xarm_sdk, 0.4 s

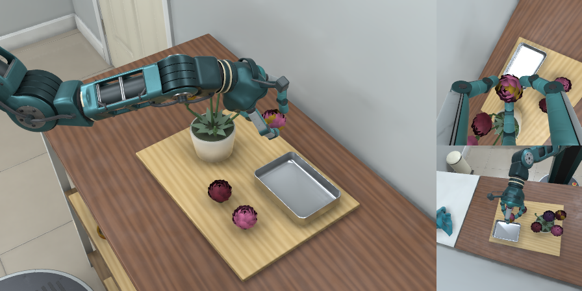R 612 -395 217, 48 -22 -85, -86 10 -51, 43, tips 0 -30 152, 25 15 152, -25 15 152. Base. Camera 40 -948 915, 44 57 -70, 76 -65 -4
arm.set_servo_cartesian([611.7, -395.4, 217.3, -149.2, -7.9, -101.2])
arm.set_gripper_position(246)
arm.move_thumb(0.0, -30.5, 152.1)
arm.move_index(25.4, 14.6, 152.0)
arm.move_middle(-25.3, 14.6, 151.9)
base.move(0.0, 0.0, 0.0)

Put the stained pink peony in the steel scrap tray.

arm.set_servo_cartesian([641.4, -468.4, 223.8, -148.3, -10.8, -106.7])
arm.set_gripper_position(160)
arm.move_thumb(0.0, -9.8, 144.3)
arm.move_index(2.1, 1.1, 140.5)
arm.move_middle(-2.1, 1.0, 140.4)
base.move(-0.1, 0.0, 0.0)
